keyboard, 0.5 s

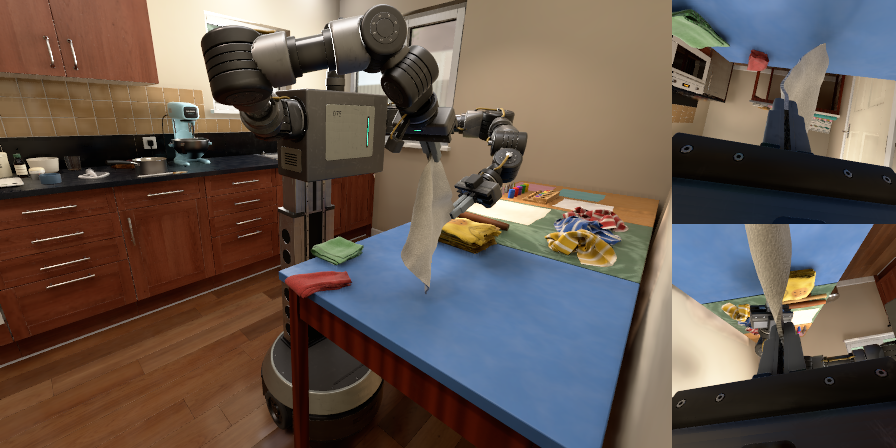R 216 79 700, 46 68 58, -79 0 62, 3. L 316 241 801, -75 57 -35, 43 1 -90, 3. Base. Camera 1266, 1 33 94, 100 -2 0

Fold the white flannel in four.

R> a6 f12 s8 i8 e3 l7 x3 L> d18 r27 w18 i7 q6 l11 x2
